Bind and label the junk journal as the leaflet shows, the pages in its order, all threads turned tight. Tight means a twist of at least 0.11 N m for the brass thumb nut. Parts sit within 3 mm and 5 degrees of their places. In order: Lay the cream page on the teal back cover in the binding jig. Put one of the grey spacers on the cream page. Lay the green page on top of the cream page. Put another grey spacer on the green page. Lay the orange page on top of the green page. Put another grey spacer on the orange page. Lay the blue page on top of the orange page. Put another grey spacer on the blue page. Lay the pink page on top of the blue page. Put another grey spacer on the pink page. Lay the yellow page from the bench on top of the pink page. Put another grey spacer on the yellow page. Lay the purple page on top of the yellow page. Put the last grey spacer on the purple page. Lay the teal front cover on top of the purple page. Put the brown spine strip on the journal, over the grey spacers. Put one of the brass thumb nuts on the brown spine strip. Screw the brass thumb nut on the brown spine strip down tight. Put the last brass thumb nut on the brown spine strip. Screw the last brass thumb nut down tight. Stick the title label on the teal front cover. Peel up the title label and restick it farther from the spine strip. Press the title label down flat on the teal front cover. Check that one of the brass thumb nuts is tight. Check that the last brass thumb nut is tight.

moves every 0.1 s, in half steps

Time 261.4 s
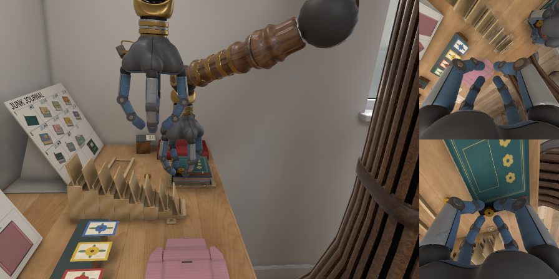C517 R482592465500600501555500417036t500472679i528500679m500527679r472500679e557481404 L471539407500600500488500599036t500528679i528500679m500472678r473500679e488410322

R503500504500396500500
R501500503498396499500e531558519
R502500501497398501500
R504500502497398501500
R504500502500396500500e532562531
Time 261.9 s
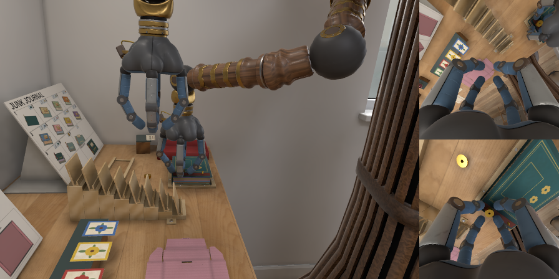C517 R482592465500600500599500512036t500472679i528500679m500527679r472500679e567496409 L471539407500600500488500599036t500528679i528500679m500472678r473500679e488410322

R502498501500396500500
R501498503497396501500
R501500503497398501500e527564544
R503500504500398500500
R503500504500396500500
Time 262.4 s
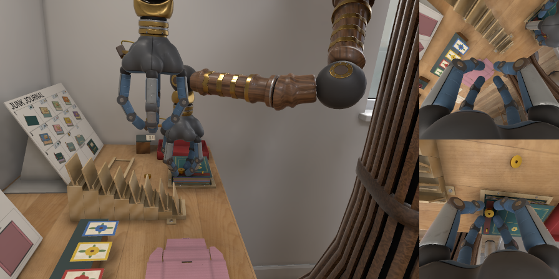C517 R482592465500600501544499590036t500472679i528500679m500527679r472500679e577514420 L471539407500600500488500599036t500528679i528500679m500472678r473500679e488410322

R502500501498396499500
R504500502498402499500t500503500i497500500m500497500r503500500
R503500504498422499500t500508500i491500500m500491500r508500500e504524529
R501500503497446501500t500512500i487500500m500488500r512500500e489492495
R500498500497472501500t500502500i497500499m500497499r502500499e485480480
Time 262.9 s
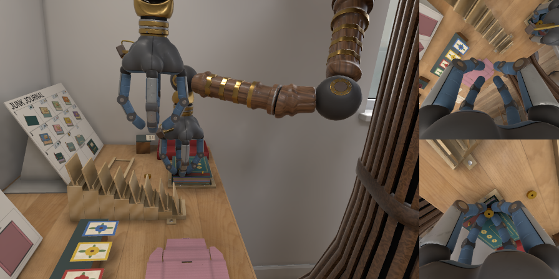C517 R482592465500600500472500596020t500480679i519500680m500520680r479500679e581523428 L471539407500600500488500599036t500528679i528500679m500472678r473500679e488410322

R503498499500490500500t500505498i492500496m500492496r508500497e488484483
Rt500508495i489500493m500487492r512500493e491490491
R504498502500500500500t500510494i485500492m500484491r515500492
Rt500508496m500484492
hold
Rr513500493
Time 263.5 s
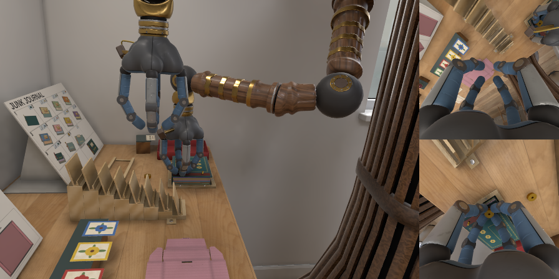C517 R482592465500600500470500595017t500482678i518500678m500519678r481500678e580521426 L471539407500600500488500599036t500528679i528500679m500472678r473500679e488410322

Rt500506497i489500494m500487494r511500495
R502496501500510500500t500505498i491501496m500490495r509500496
R502496501500530500500
R502498501500556500500t500505497
R502498501500582500500t500506497i490501495m499489494r510500495
